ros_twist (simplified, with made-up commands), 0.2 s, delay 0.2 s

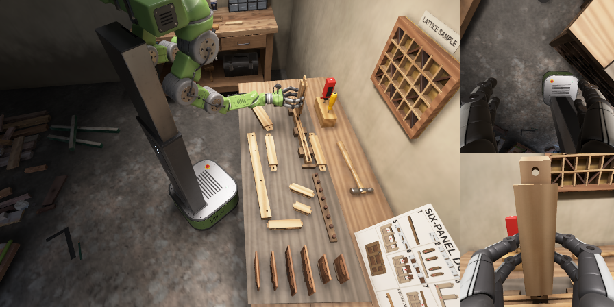R 545 -349 197, 77 -64 -1, -64 -77 -2, 41, tips 18 -28 145, 18 29 146, -18 29 146, -18 -27 145. L 426 315 231, 0 0 -100, 0 -100 0, 126, tips 18 74 147, 18 -74 147, -18 -74 147, -18 74 147. Base. Camera -324 -901 989, 35 51 -78, 76 -64 -8

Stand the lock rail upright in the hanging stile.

right_twist: {linear: {x: -0.001, y: -0.002, z: -0.050}, angular: {x: 0.00, y: 0.00, z: 0.00}}
right_gripper: {position: 0.026}
right_thumb: {thumb_x: 0.000, thumb_y: 0.000, thumb_z: 0.000}
right_index: {index_x: 0.000, index_y: 0.000, index_z: 0.000}
right_middle: {middle_x: 0.000, middle_y: 0.000, middle_z: 0.000}
right_ring: {ring_x: 0.000, ring_y: 0.000, ring_z: 0.000}
left_twist: {linear: {x: 0.000, y: 0.000, z: 0.000}, angular: {x: 0.00, y: 0.00, z: 0.00}}
left_gripper: {position: 0.126}
left_thumb: {thumb_x: 0.000, thumb_y: 0.000, thumb_z: 0.000}
left_index: {index_x: 0.000, index_y: 0.000, index_z: 0.000}
left_middle: {middle_x: 0.000, middle_y: 0.000, middle_z: 0.000}
left_ring: {ring_x: 0.000, ring_y: 0.000, ring_z: 0.000}
cmd_vel: {linear: {x: 0.000, y: 0.000}, angular: {z: 0.00}}
